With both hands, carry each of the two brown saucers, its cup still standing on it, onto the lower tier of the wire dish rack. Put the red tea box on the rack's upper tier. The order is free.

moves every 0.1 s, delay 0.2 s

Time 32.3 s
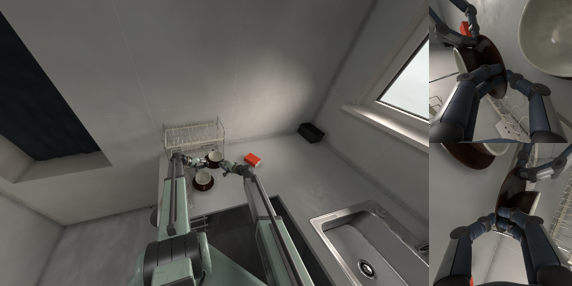C541 R506695416447554565452417530000t500486644i512503644m488501645e540654352 L480696417567563538440577479000t500514644i512496644m488500644e445649371

R474498532501515493500 L478499541511495500500
R477499533501513493500 L481500540512493500500
R481503531502512492500 L485504536512491500500i500518492m500513493
R486507527502509493500 L489508531511490501500
R491511519501506495500 L494513521508492501500
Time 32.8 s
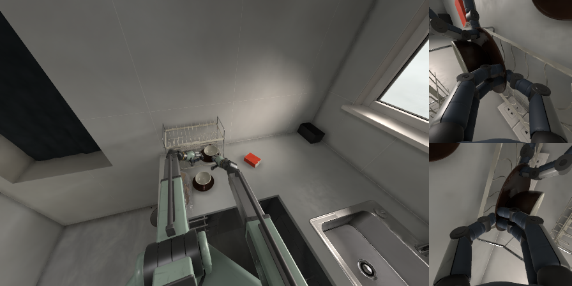C542 R500699430467557575453421540000t500486644i512503644m488500645e524657360 L474699435566557549441579488000t500514644i512496644m488500644e441656382

R496514512 L498515512505495501500
R499515505 L500515505
R500513502 L501513502
R501508500
R501503499
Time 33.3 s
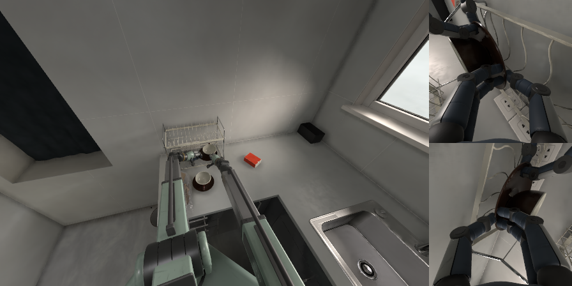C542 R497704435473558577452423541000t500486644i512503644m488500645e519660364 L472705441562554557441580489000t500514644i512496644m488500644e441662384

R501500499
Lt500475486i500516492m500514492
hold
hold
R501500499499503502500t500513494i500492497m500492496 L501499499498498498500t500487494i500509496m500507496
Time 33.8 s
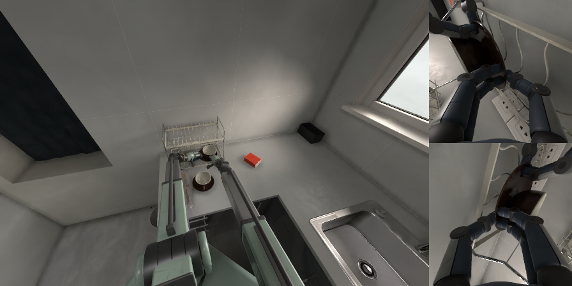C541 R493702435472558577451423540000t500486644i512503644m488500645e516659365 L468703441561554558441580488000t500514644i512496644m488500644e438661383

R501499499498505505500t500500499i500499500m500499500 L501498499496495496500t500501500i500501500m500501500
R501498499497507508500t500498500i500502500m500502500 L500498499494494494500t500502500i500498500m500498500
R501498498497507509500t500496500i500503500m500504500 L500498498493493493500t500504500i500496500m500496500
R501497498497507509500t500496500i500504500m500504499 L499497498492493493500t500504500i500495500m500496500
R502496498497507509500 L499497498492493493500
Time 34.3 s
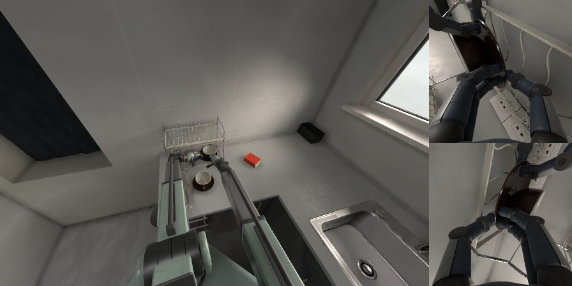C541 R494702435472558577458421545003t500484644i512505644m488503646e516659365 L468703441561554559446582481003t500516645i512495645m488498645e438661382

R502496497497507509500i500502500 L498497498493494494500i500498500m500498500
R503496494498506507500t500497500 L496497496494495495500t500502500
R504495490499504505500 L493495493496496498500
R506495486499502502500 L490493490496498500500
R508494482t500500501i500504501m500504501 L489490486497499503500t500499500i500496501m500492501
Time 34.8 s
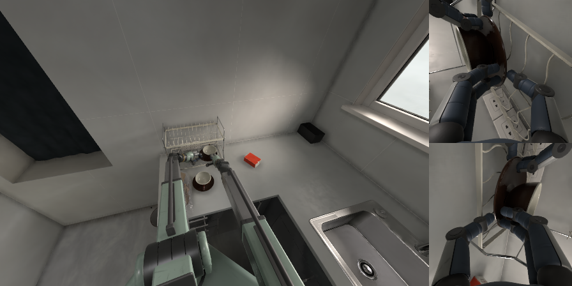C541 R494701433473558577472419551010t500480644i512508644m488506645e516658362 L466702439560555558455584468010t500520645i512491644m488494645e437660381

R511494479498499499500t500503501i500506501m500509501 L489488483497500504500t500497500i500494501m500491501
R513494479494494497500i500506502m500509502 L496483481498504503500i500494502m500491502
R515494481490489495500i500505501m500507501 L503479481500508501500
R514494482487484494500i500503501 L510479481501511500500t500500501i500497501
R512494482487481495500m500502500 L514481480501512499500
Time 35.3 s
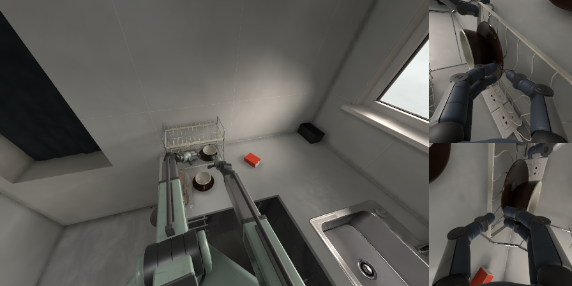C541 R498699425471563572468422555016t500482645i512514646m488515646e521654357 L464697433560558555452581466016t500518645i512485646m488485646e435653377

R509492482488479497500 L516484479500512499500m500499500
R507491481490478499500i500501500m500501500 L517487479500512500500
R504489480492477500500 L517489480500512500500
R503488479493477501500 L517490481500512500500
R502486478494476503500 L516490483500511500500
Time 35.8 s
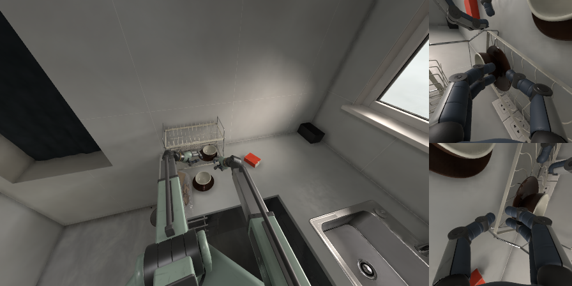C541 R502697417457574551449433554017t500482645i512516646m488517646e531646362 L470691424568558545447581475018t500518646i512483647m488483647e436648374

R501483478496476504500 L515489484500510500500
R501481478497476506500 L513487486501509499500
R501480478499477506500 L512485488502509499500
R501478479500477507500 L510481490503509499500
R502476479501477508500 L510478492504508499500
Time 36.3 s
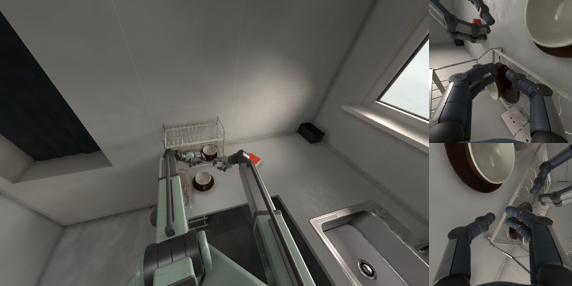C541 R502691408439574529436433538018t500482645i512517646m488517646e540641365 L476686418574557535445582484018t500518646i512483647m488483647e438645374

R503474479502477509500 L508475494504507499500
R503473479503477510500 L508471496505507498500
R504473480505478510500 L506468498506506498500
R504474481505480510500 L505467499507506498500
R505476483505483509500 L504468500506504498500
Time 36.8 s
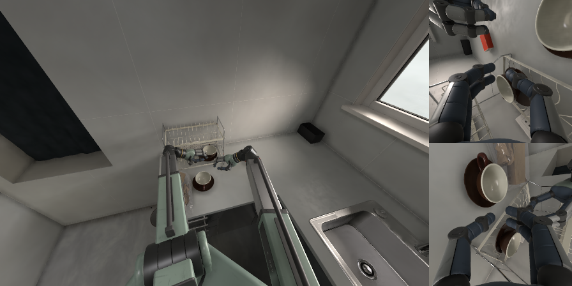C541 R502680399425565509436424515018t500482645i512517646m488517646e548637368 L479676416579554530445583495018t500518646i512483647m488483647e439638374

R505480486504487507500 L503472500505503498500
R503487491503492505500 L502481500504502499500
R502493495 L501490500
L501496500
L501498500500500500500
